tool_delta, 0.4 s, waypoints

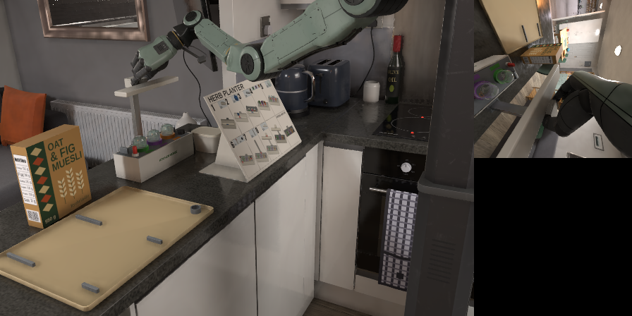R -336 300 1506, -64 67 38, -51 0 -86, 19, tips 21 29 148, 21 81 150, 8 54 76, -14 52 68. Base. Camera 603, -1 37 93, 100 4 0

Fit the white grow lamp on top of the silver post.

R504500502500500500485t506547480i508453477m500500500r500500500 B500500500
